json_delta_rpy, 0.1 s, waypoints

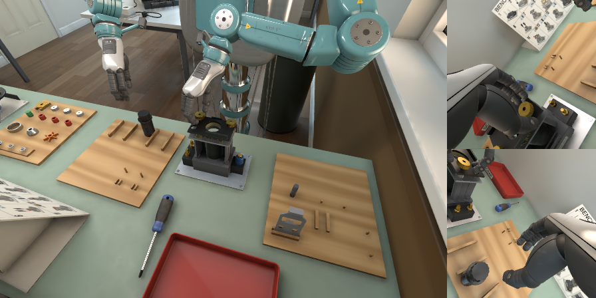R 434 -144 203, 0 1 -100, 82 58 1, 50, tips 15 14 124, 21 80 126, 4 79 125. L 404 88 190, 0 0 -100, -99 11 0, 36, tips 16 -21 125, 22 -72 125, 4 -72 125. Base. Camera 785 376 567, -59 -33 -74, -49 87 1

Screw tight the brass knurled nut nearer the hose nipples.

{"right": {"position": {"x": -0.1, "y": -0.1, "z": 0.3}, "rotation": {"roll": 0.0, "pitch": 0.0, "yaw": -0.3}, "grip": 0.53, "thumb": {"thumb_x": 0.0, "thumb_y": -0.4, "thumb_z": 0.0}, "index": {"index_x": 0.0, "index_y": 0.0, "index_z": -0.4}, "middle": {"middle_x": -0.5, "middle_y": 0.1, "middle_z": 0.1}}, "left": {"position": {"x": 4.2, "y": 0.4, "z": 0.0}, "rotation": {"roll": -0.2, "pitch": -2.3, "yaw": 0.0}, "thumb": {"thumb_x": 0.1, "thumb_y": 0.3, "thumb_z": 0.0}, "index": {"index_x": 0.0, "index_y": -0.1, "index_z": 0.0}, "middle": {"middle_x": 0.0, "middle_y": -0.1, "middle_z": 0.0}}, "base": {"forward": -0.2, "left": -0.1, "turn_left": 0.0}}
